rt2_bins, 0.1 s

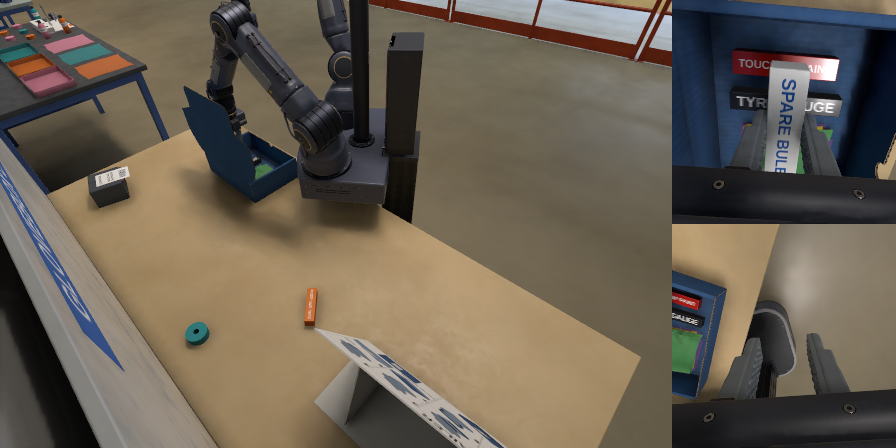R 446 -307 1147, 0 0 -100, -17 -98 0, 38. L 453 -24 912, 0 0 -100, -57 -82 0, 27. Base. Camera -198 1098 1675, 18 -69 -70, -98 -19 -6

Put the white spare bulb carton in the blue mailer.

0 128 128 128 128 128 128 168 128 128 118 128 128 128 211 128 128 128
